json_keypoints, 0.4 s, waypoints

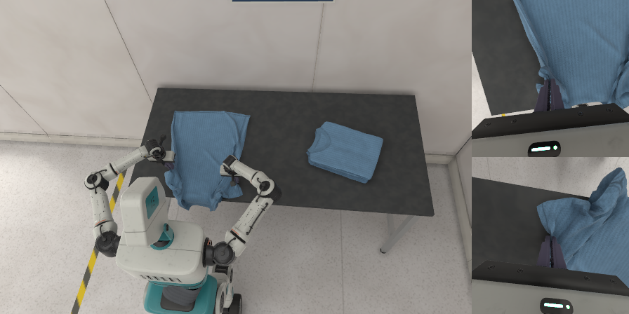R 539 -204 815, 14 0 -99, 0 100 0, 4. L 551 142 907, 14 -6 -99, 0 -100 6, 4. Base. Camera -326 -461 2553, 50 14 -86, 11 -99 -9
{"right": {"points": [521.5, -204.2, 934.3, 538.6, -216.0, 815.5, 538.6, -192.4, 815.5]}, "left": {"points": [534.1, 148.9, 1025.7, 550.7, 130.0, 907.8, 550.8, 153.8, 906.4]}, "base": [0.0, 0.0, 0.000]}

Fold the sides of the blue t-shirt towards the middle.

{"right": {"points": [521.2, -205.1, 931.2, 538.2, -217.8, 812.4, 538.2, -192.8, 812.4]}, "left": {"points": [538.0, 101.7, 1024.7, 555.0, 77.0, 907.9, 555.1, 99.2, 905.4]}, "base": [-0.2, 0.0, 0.000]}
